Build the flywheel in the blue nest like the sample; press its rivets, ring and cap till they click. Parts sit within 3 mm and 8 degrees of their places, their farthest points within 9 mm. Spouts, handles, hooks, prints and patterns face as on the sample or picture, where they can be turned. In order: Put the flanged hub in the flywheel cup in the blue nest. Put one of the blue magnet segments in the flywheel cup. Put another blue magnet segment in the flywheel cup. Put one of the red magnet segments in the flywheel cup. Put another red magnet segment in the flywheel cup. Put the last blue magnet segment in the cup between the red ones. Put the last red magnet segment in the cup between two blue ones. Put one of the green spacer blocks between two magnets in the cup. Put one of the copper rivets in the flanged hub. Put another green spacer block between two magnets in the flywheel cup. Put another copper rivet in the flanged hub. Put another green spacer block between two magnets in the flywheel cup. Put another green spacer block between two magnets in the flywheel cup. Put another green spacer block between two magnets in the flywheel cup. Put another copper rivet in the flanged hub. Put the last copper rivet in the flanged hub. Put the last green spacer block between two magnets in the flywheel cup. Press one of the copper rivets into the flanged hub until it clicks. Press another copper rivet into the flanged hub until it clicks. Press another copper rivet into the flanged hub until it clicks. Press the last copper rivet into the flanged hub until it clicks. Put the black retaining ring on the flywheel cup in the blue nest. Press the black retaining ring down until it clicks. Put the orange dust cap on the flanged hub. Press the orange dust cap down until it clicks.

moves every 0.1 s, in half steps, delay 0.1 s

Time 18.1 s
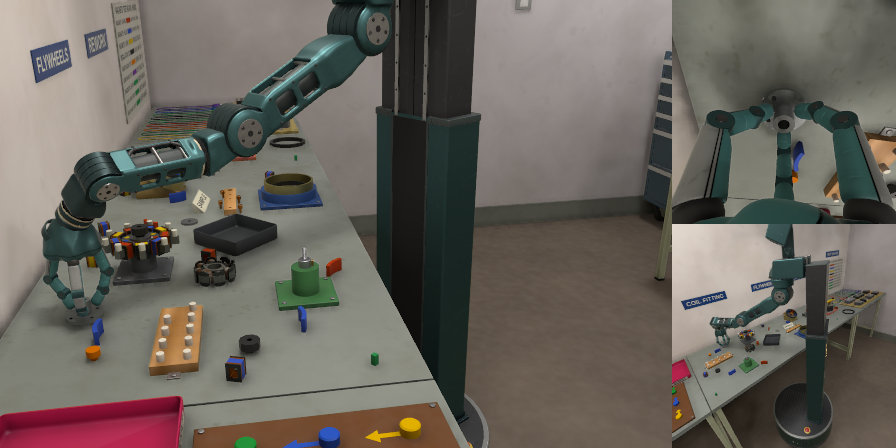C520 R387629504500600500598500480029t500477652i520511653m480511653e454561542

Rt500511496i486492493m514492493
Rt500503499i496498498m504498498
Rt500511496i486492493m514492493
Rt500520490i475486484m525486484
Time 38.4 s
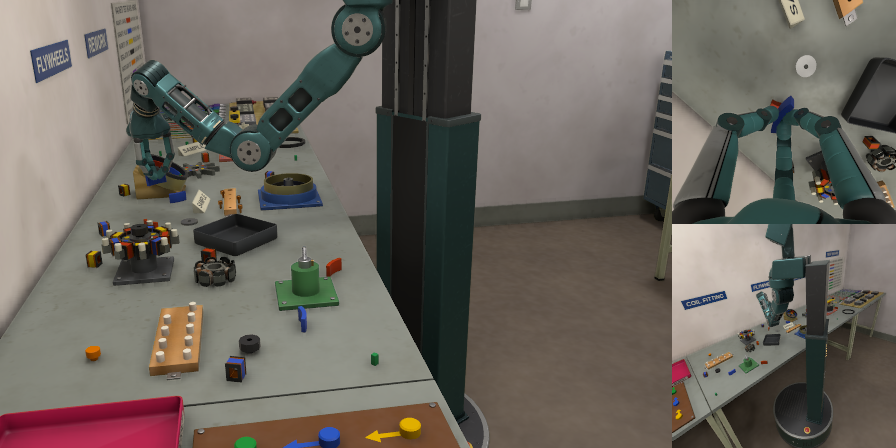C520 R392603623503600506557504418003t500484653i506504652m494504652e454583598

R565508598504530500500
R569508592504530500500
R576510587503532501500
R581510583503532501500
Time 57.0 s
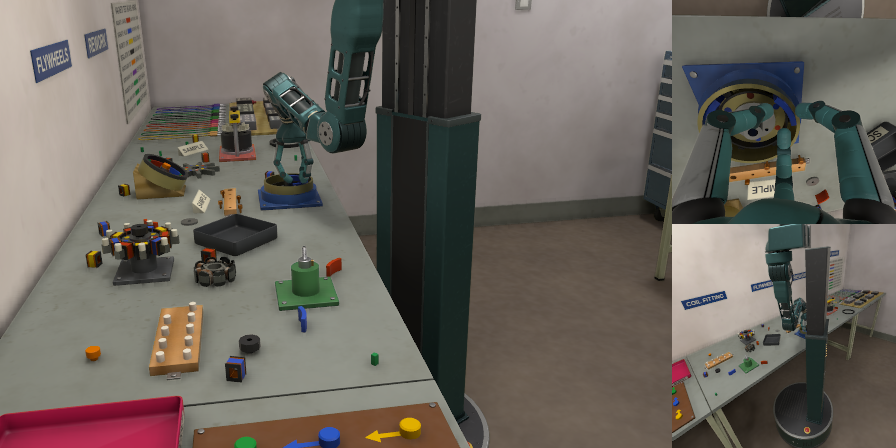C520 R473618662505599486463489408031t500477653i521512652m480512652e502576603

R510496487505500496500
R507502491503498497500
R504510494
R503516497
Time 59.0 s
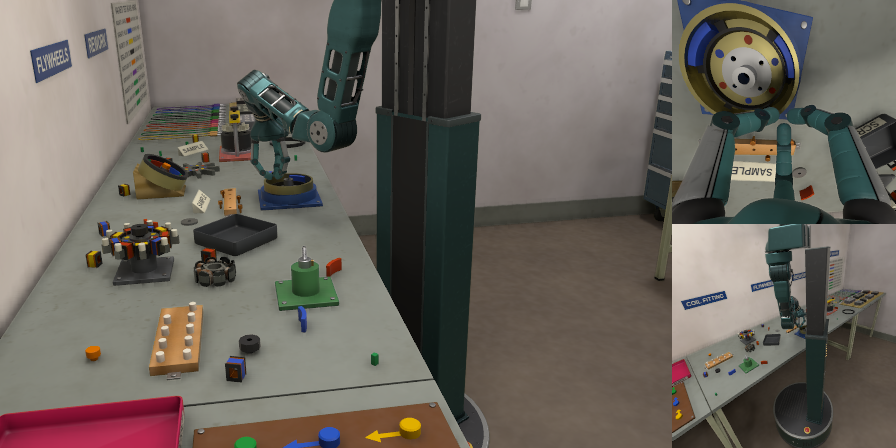C520 R457615658508599491479493403017t500482651i514508650m486508651e497575604

Rt500499501
R492500497500498500500i501500501 B500500500
R462500492501490502500
R430500484502482504500
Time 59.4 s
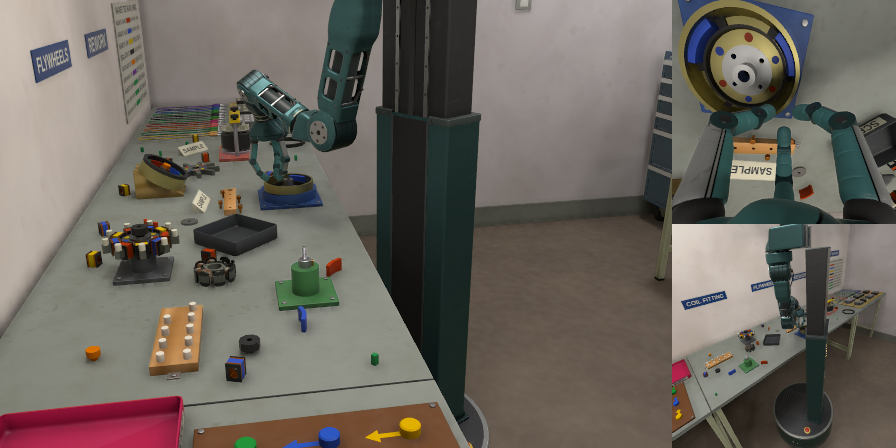C520 R456615657508599491479493402024t500479652i518510652m483510652e496575604

R408500474502478506500
R398502465502476506500
R396506459502474506500
R397508452502474506500
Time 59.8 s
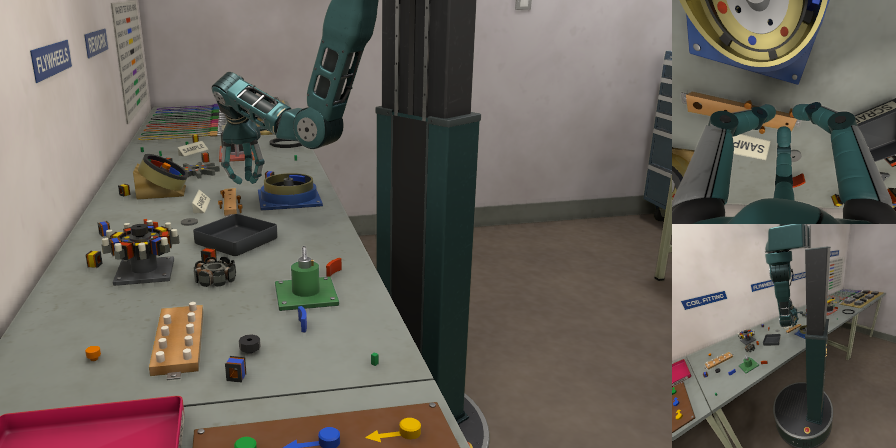C520 R437615652506600494496494400024t500480653i518510653m483510652e489573604

R399510447500476506500
R402510444500476506500
R405510440502476506500
R409510434502476506500
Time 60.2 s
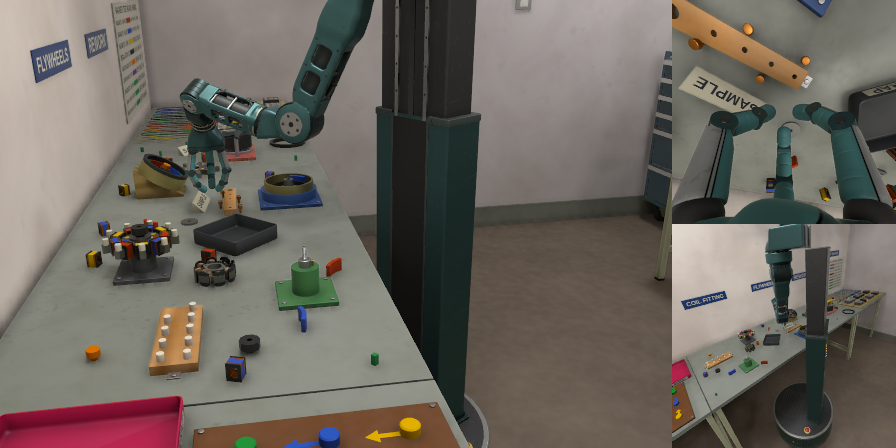C520 R416617641503600496514495401024t500480653i518510653m483510652e479569603

R412510431502476504500
R415510427502476504500
R418508424504478505500
R427508424504480505500
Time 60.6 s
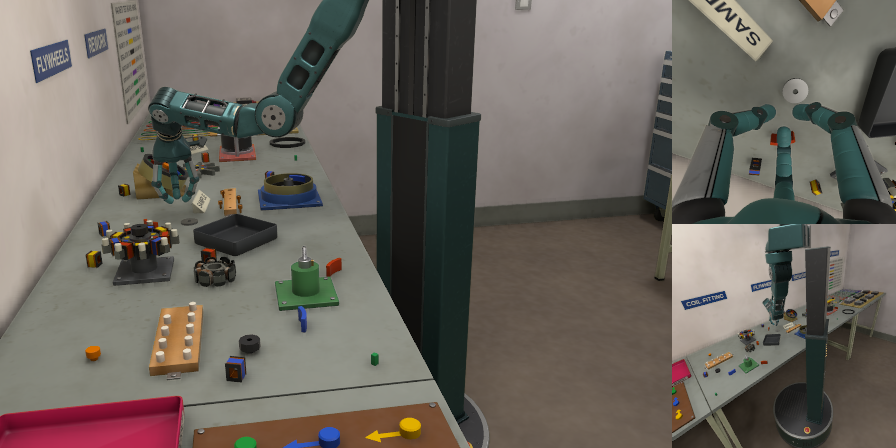C520 R398620626502600498531498405024t500480653i518510653m483510652e468565599

R443506437502484504500
R463504459501488502500
R483502481
hold
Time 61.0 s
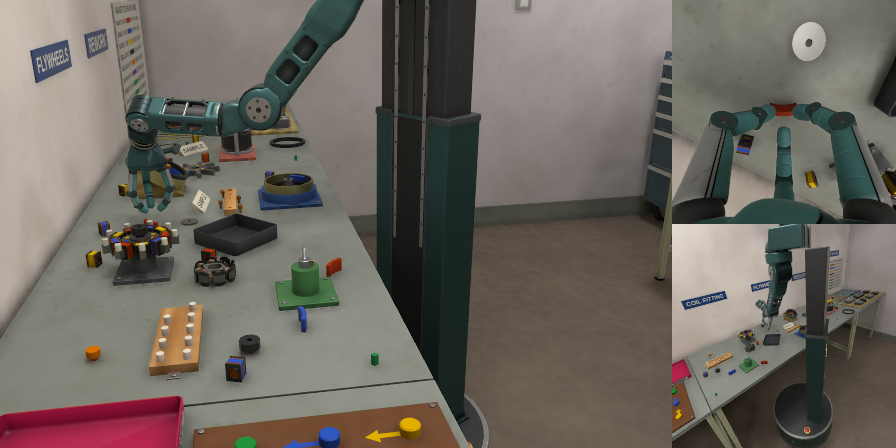C520 R387621615500600500541500409024t500480653i518510653m483510652e460559594

hold
hold
R500500500
hold
hold
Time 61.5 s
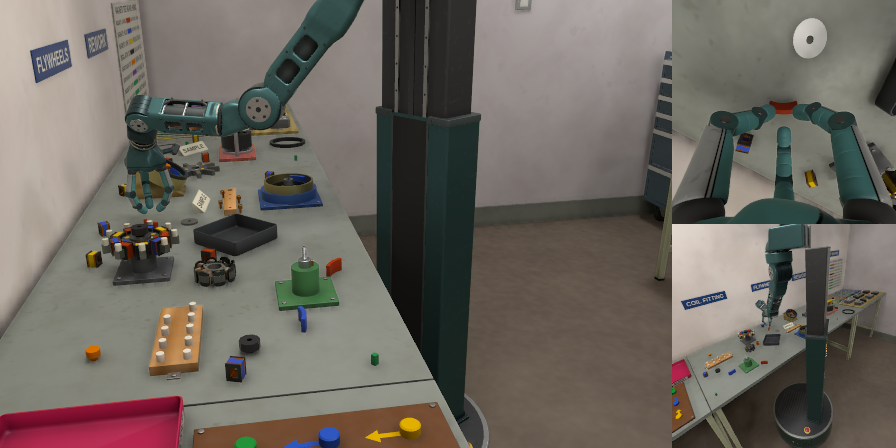C520 R387621615500600500541500409024t500480653i518510653m483510652e460559594

R498516501
R497530499498502501500
R500536500
R500530500
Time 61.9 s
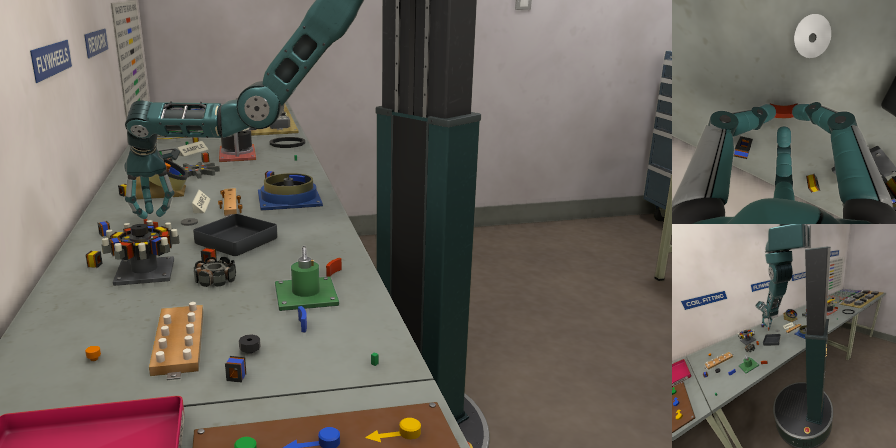C520 R386625615500600499540500408024t500480653i518510653m483510652e459559594

R500522500
R500514500
hold
R500502500
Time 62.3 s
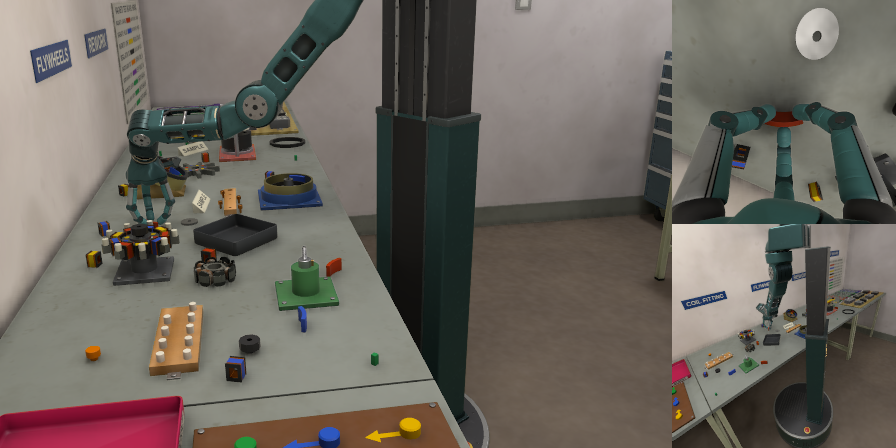C520 R387629615500600499540499408024t500480653i518510653m483510652e458558594

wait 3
Rt500505500i496497500m504498500
hold
Rt500505500i495497500m504498500
Rt500505500i495497500m504498500
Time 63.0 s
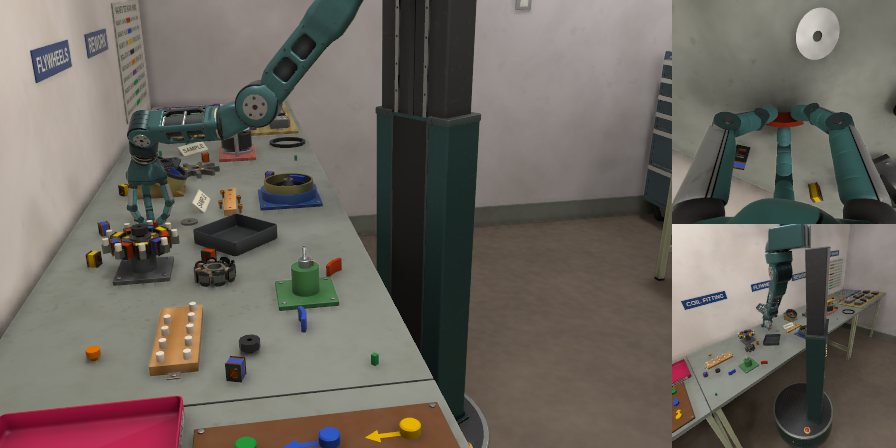C520 R386629615500600499540500408018t500483653i515509653m485509652e458558594

Rt500505500i495497500m500500499
Rt500505500i495497500m500500499
Rt500506500i494497500
Rt500506500i494497500
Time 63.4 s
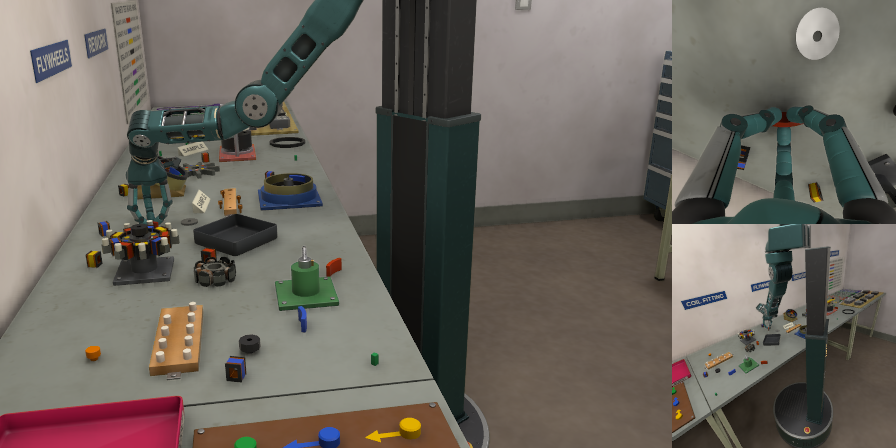C520 R386629615500600499540500408011t500489653i510506653m485509653e458558594

Ri496498499
Rt500503497i495497496m505497498
Rt500506495i491495493m509495495
Rt500508495i489494492m512493494
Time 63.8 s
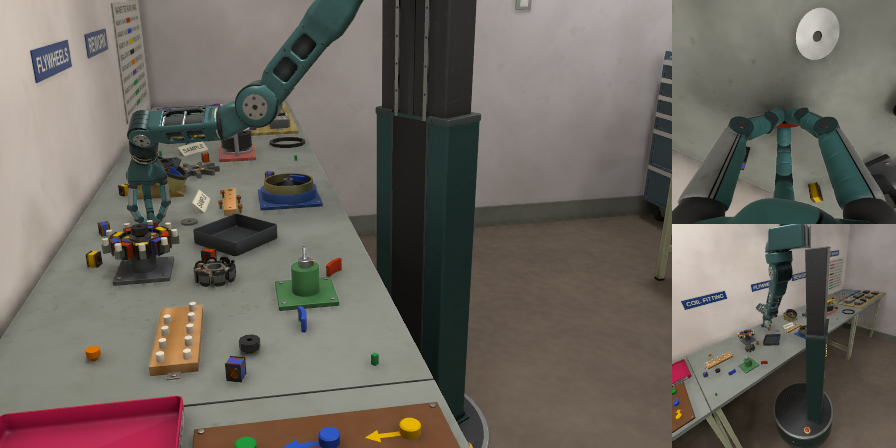C520 R386629615500600499540500408006t500492653i507504653m484509652e458558594

hold
hold
R500476496500498500500
R502450488500496500500
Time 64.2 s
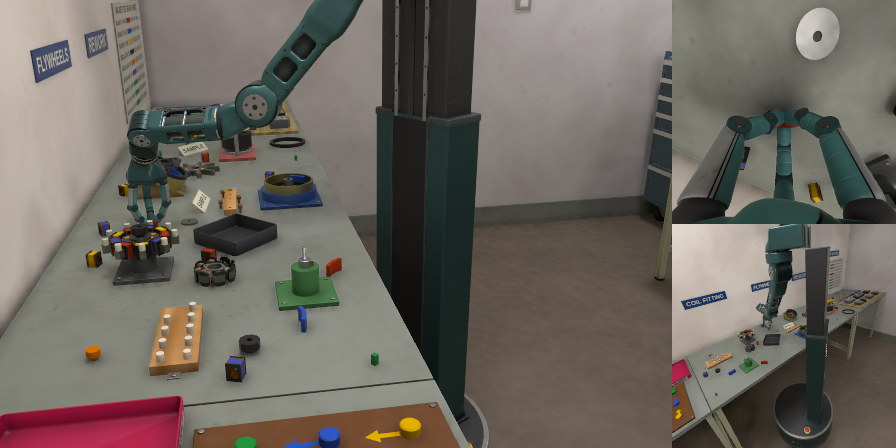C520 R387629615500600499540500408004t500493652i506504652m486508652e458558594

R505428465500488500500
R512420441499480498500
R517418421499472498500
R519426412498468496500
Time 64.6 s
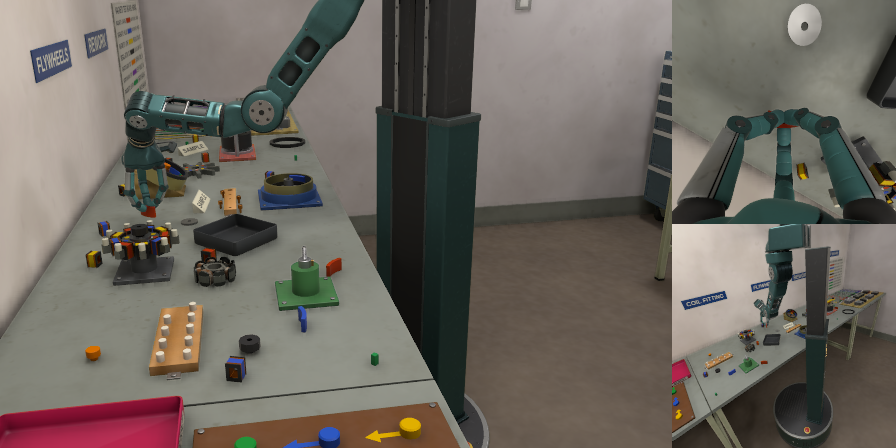C520 R387616608500600499547500412004t500493652i506504652m486508652e462561591

R521432406498468496500
R525438405498466496500
R530456401498464496500
R534476395498462496500
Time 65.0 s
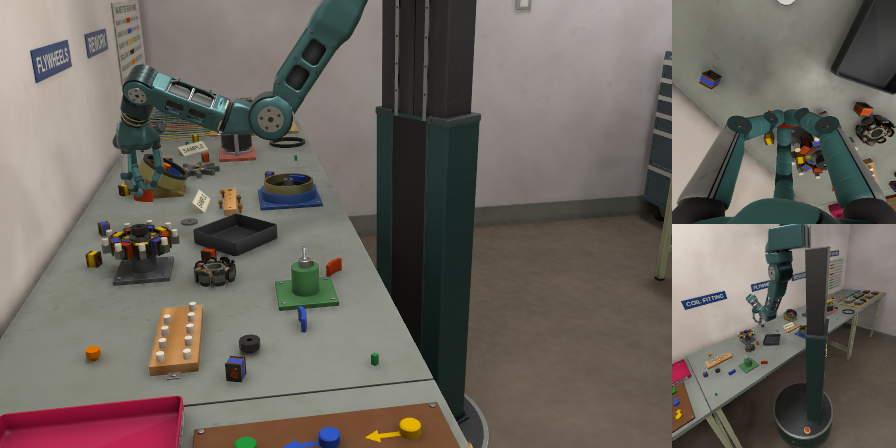C520 R392602589501600499566498425004t500493652i506504652m486508652e465563584

R538492390497462497500
R543496391497460497500
R546498394497460497500
R551500394497460497500
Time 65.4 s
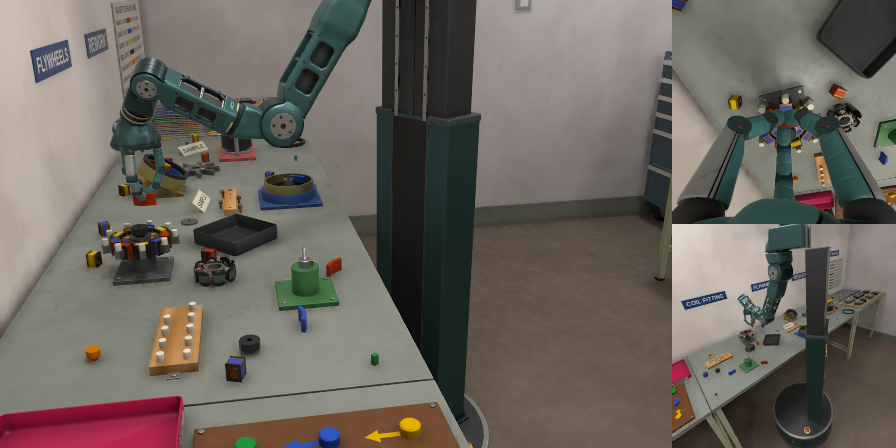C520 R400598567504600499584496446004t500493652i506504652m486508652e471565577

R552500396495462498500
R556498396495462498500
R558498400495462498500
R562498400495460498500
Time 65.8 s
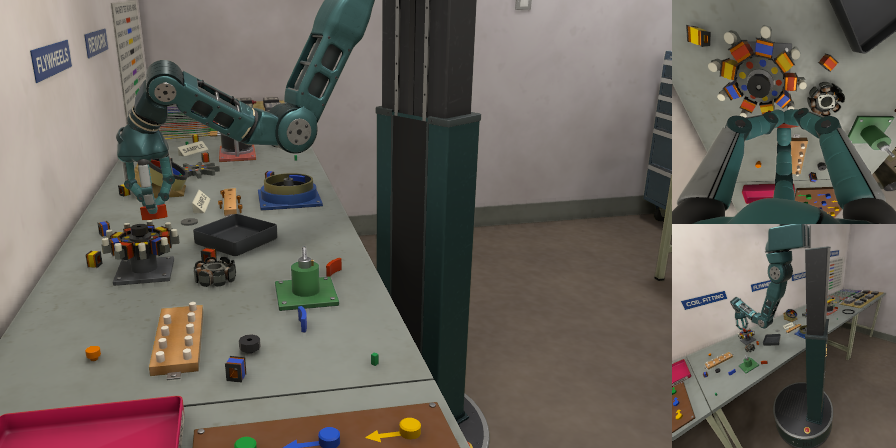C520 R410598545505600498596494472004t500493652i506504652m486508652e477567571

R564498404497460497500
R566498405495460498500
R570498408495460498500
R572498409494460496500
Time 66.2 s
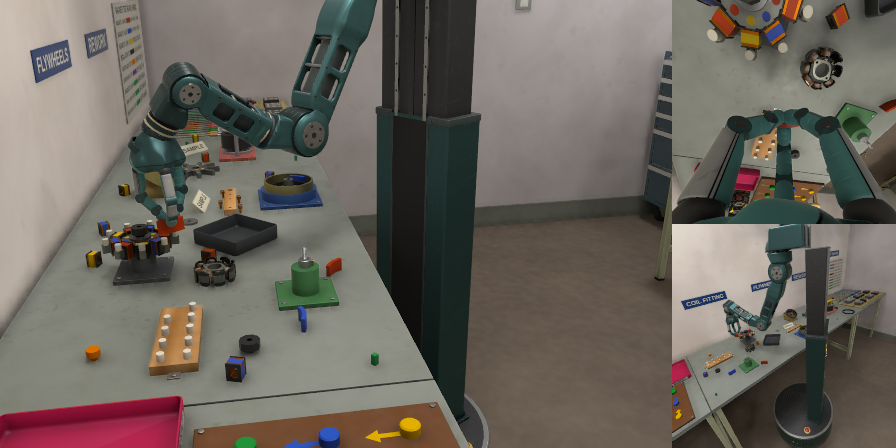C520 R424598525507600497600493500004t500493652i506504652m486508652e482568565

R576498412494460496500
R577498415495460498500
R578498417493460499500
R579498421493460499500
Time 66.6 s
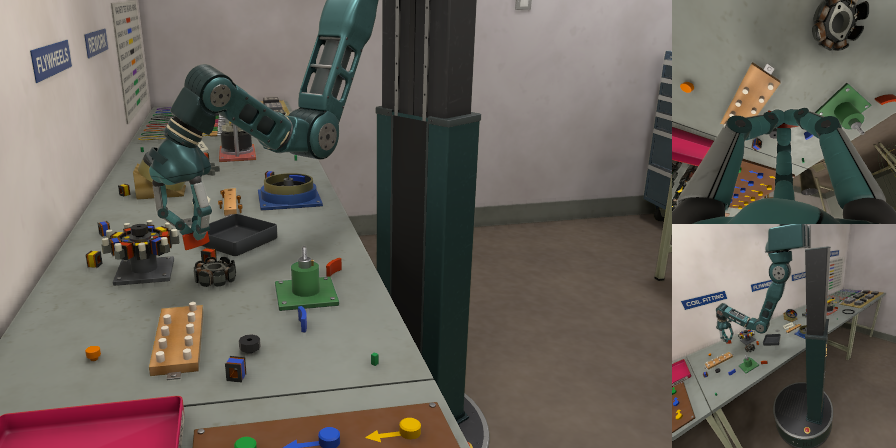C520 R439598506510599497595491529004t500493652i506504652m486508652e488568560

R583498424493460499500
R581498429495462498500
R564498445495470498500
R545500462495478498500
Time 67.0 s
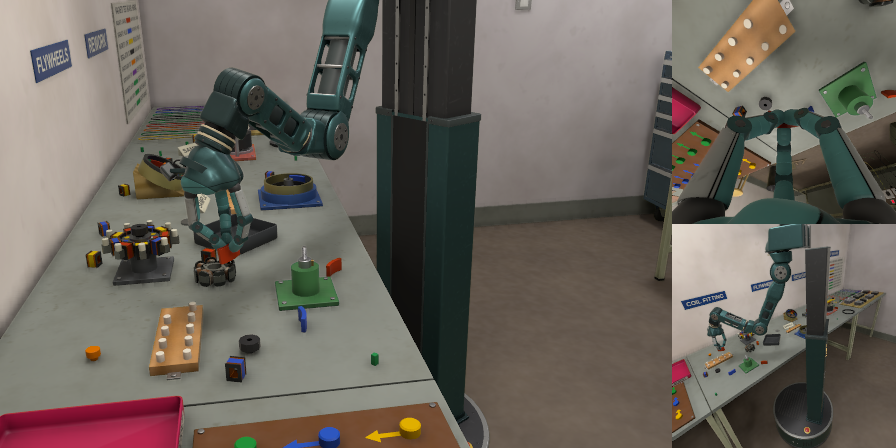C520 R456597490512599496583493555004t500493652i506504652m486508652e493567555

R523500482
hold
R500498500
hold
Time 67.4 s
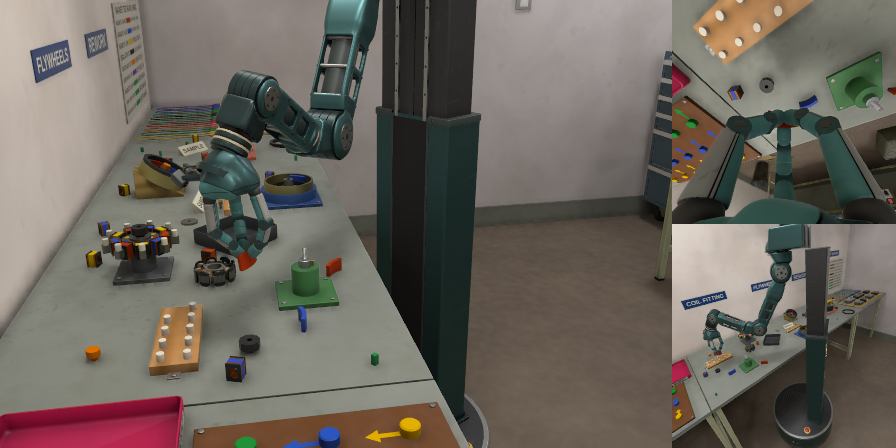C520 R462597485513599495577493563004t500493652i506504652m486508652e494567553

hold
B499500497
B498500490
B496500482
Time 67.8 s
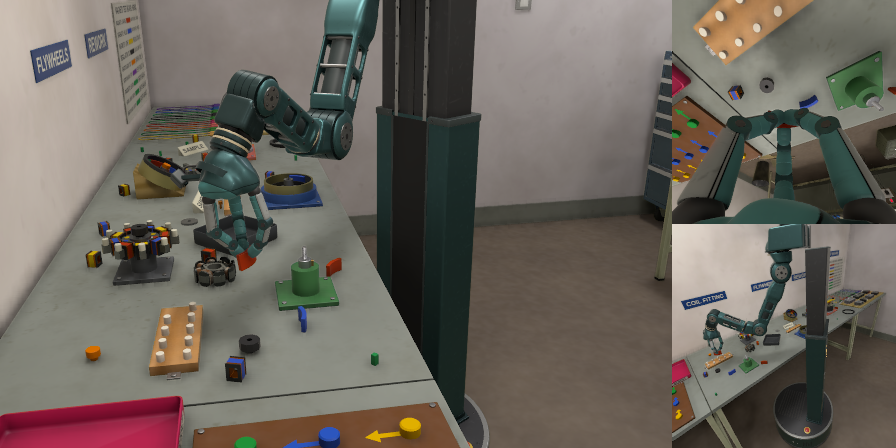C520 R462597485513599495577493563004t500493652i506504652m486508652e494567553

B494500475
R499500503 B491500468
B490500461
B489500454
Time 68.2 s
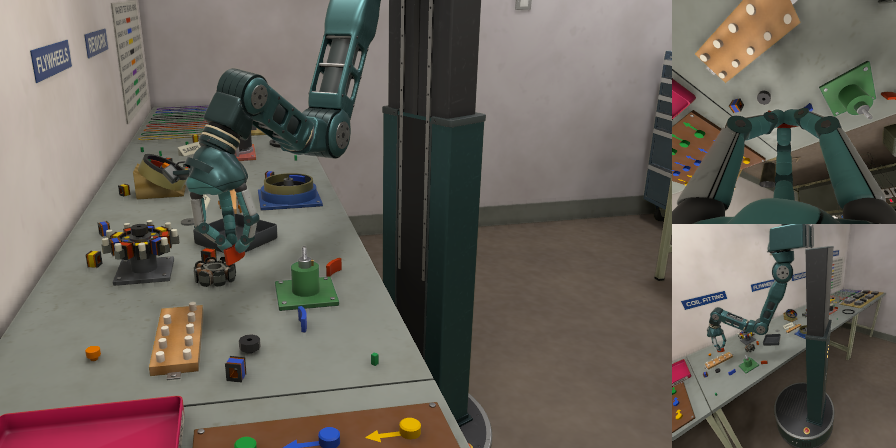C520 R455597492513599494582493557004t500493652i506504652m486508652e493567557

R499498503 B487501448
B485501442
B484501437
B483501433
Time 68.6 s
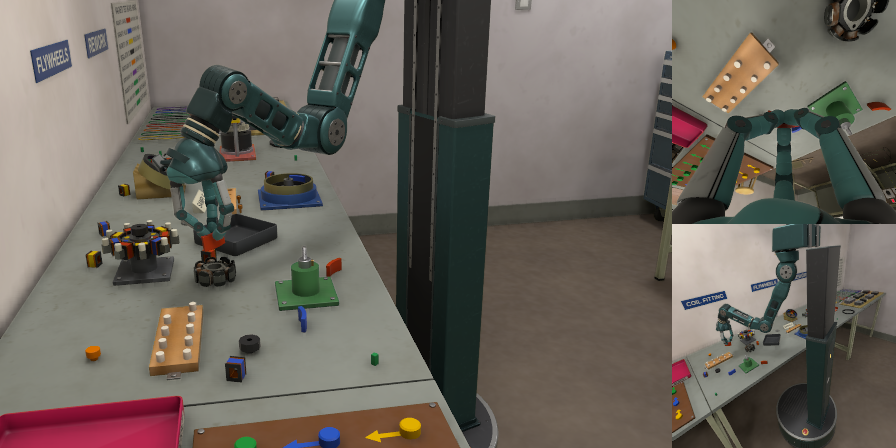C520 R444597508512599492590493544004t500493652i506504652m486508652e491567566

B482501427
B480501423
R500500500 B479502418
B479502416
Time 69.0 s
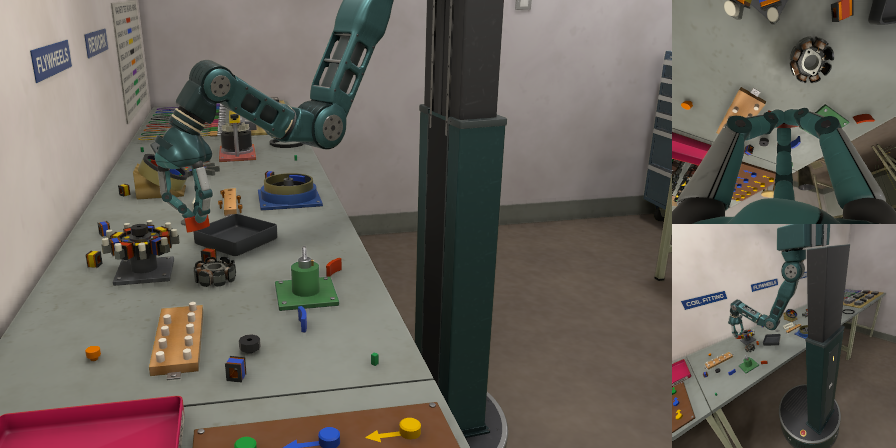C520 R433597532510599490597493524004t500493652i506504652m486508652e491567578

B479502413
B478502413
B477502411
B477502410
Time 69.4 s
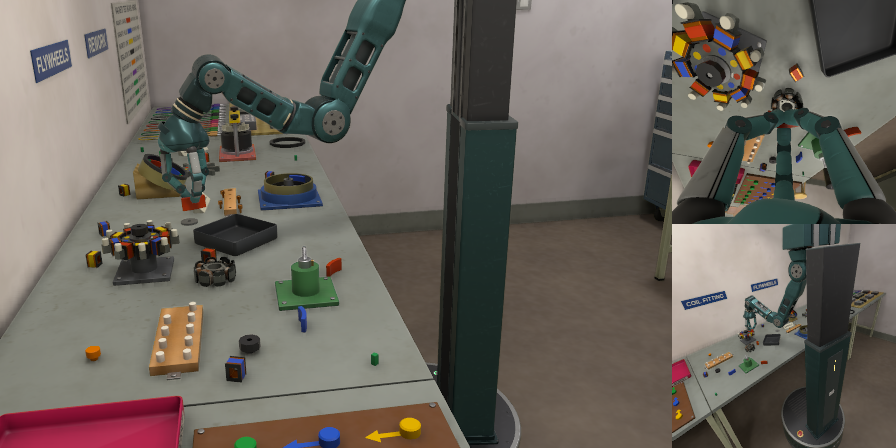C520 R426597562507599488600493500004t500493652i506504652m486508652e493567592

B477502410
B477502411
B478502412
B478502414
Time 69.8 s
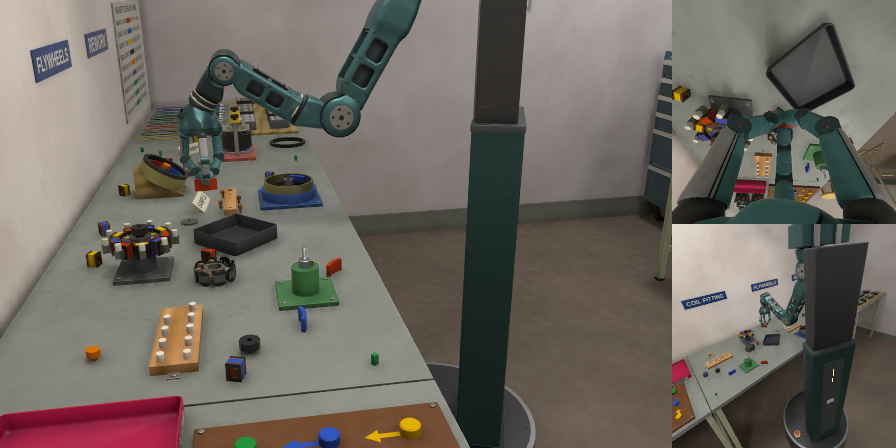C520 R427597595504599486596493474004t500493652i506504652m486508652e500567606

B479502417
B479502420
B481502424
B481502428
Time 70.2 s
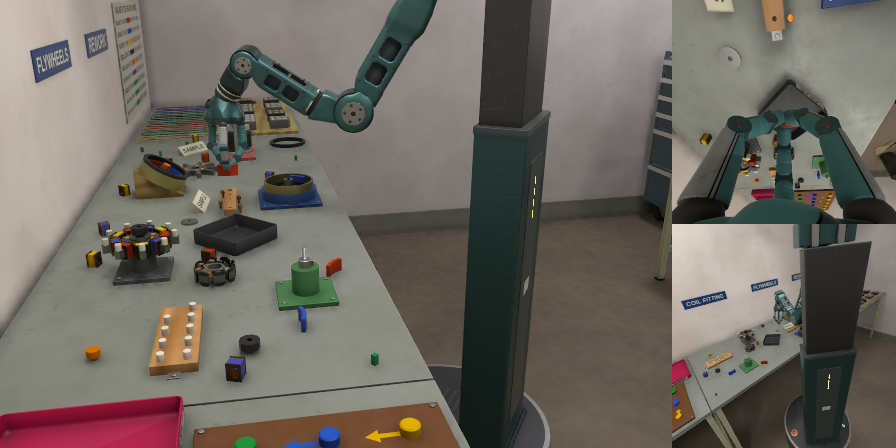C520 R435597624500599486587493452004t500493652i506504652m486508652e509567618

B483502433
B484502437
B486502443
B487501449
